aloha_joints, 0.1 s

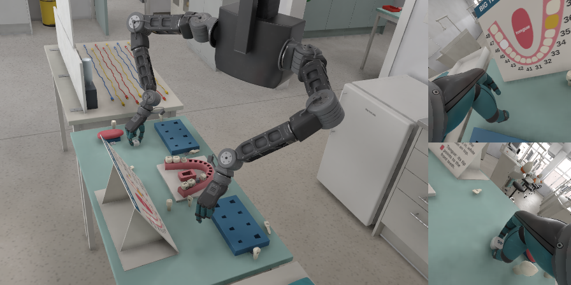R joints 61 80 -123 119 -12 -45 112, 332 -376 20, 0 0 -100, 99 -16 0, 14, tips 15 27 124, 15 67 125, 7 44 66, -10 40 59. L joints 87 40 -126 96 -147 43 -86, 576 206 95, 0 0 -100, -100 -2 0, 27, tips 15 -18 124, 15 -76 125, 6 -43 74, -10 -40 66. Torso joints 467. Base. Camera 1443 750 1082, -71 -44 -55, -58 81 9
[1.511, 0.706, -2.195, 1.669, -2.559, 0.755, -1.508, 0.28, 0.015, -0.018, 0.124, 0.015, -0.076, 0.125, 0.006, -0.043, 0.074, -0.010, -0.040, 0.066, 1.059, 1.397, -2.148, 2.080, -0.205, -0.777, 1.957, 0.14, 0.015, 0.027, 0.124, 0.015, 0.067, 0.125, 0.007, 0.044, 0.066, -0.010, 0.040, 0.059, 0.467, 0.000, 0.000, 0.000]

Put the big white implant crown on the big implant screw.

[1.511, 0.706, -2.195, 1.669, -2.560, 0.755, -1.508, 0.28, 0.015, -0.017, 0.124, 0.015, -0.076, 0.125, 0.006, -0.043, 0.074, -0.010, -0.040, 0.066, 1.091, 1.466, -2.130, 2.153, -0.145, -0.778, 1.869, 0.00, 0.016, 0.037, 0.122, 0.016, 0.056, 0.122, 0.007, 0.044, 0.063, -0.010, 0.041, 0.057, 0.467, 0.000, 0.000, 0.000]
